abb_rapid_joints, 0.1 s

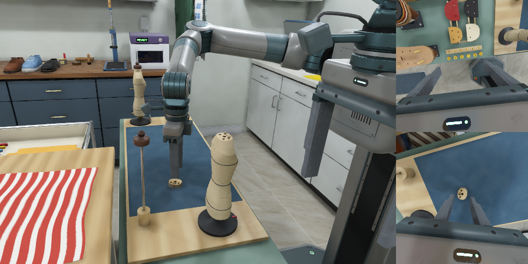R joints 99 28 -111 101 95 -72 93, 601 -124 73, -1 0 -100, -39 -92 1, 47. L joints 109 64 -84 120 -71 105 -121, 474 352 298, 0 0 -100, 0 -100 0, 128. Torso joints 672. Base. Camera 741 579 509, -25 -88 -40, -96 26 3
T_ROB_R: MoveAbsJ [98.7,28.2,-111.0,100.6,94.8,-72.2,93.1], vmax, fine, tool0;
T_ROB_R: g_MoveTo 46.9;
T_ROB_L: MoveAbsJ [108.9,63.9,-84.5,119.6,-71.3,105.1,-121.3], vmax, fine, tool0;
T_ROB_L: g_MoveTo 128.0;
Set_torso [672.2];
Set_base [0.0,0.0,0.0];

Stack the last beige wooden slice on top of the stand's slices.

T_ROB_R: MoveAbsJ [97.4,28.3,-112.0,100.1,93.1,-70.5,94.2], vmax, fine, tool0;
Set_base [0.0,-0.1,0.0];
